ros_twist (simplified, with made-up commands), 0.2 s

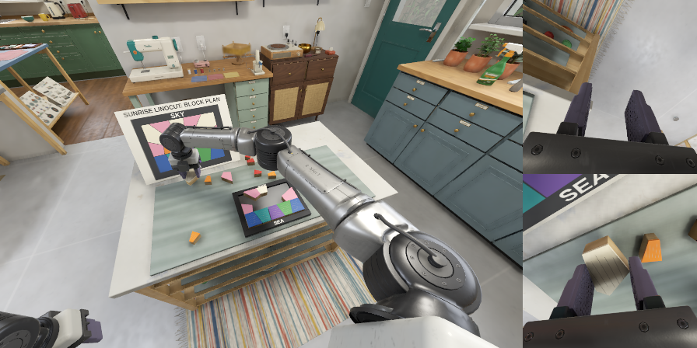R 679 -340 815, 0 0 -100, -80 -60 0, 45. L 520 132 821, 0 1 -100, 35 94 1, 42. Base. Head -60 47. Camera 200 -68 1327, 34 -59 -74, -87 -50 0

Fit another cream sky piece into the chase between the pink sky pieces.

right_twist: {linear: {x: -0.112, y: -0.010, z: 0.061}, angular: {x: 0.00, y: 0.00, z: -0.57}}
right_gripper: {position: 0.039}
left_twist: {linear: {x: 0.000, y: 0.000, z: 0.000}, angular: {x: 0.00, y: 0.00, z: 0.00}}
left_gripper: {position: 0.042}
cmd_vel: {linear: {x: 0.000, y: 0.000}, angular: {z: 0.00}}
head: {pan: 0.00, tilt: 0.00}
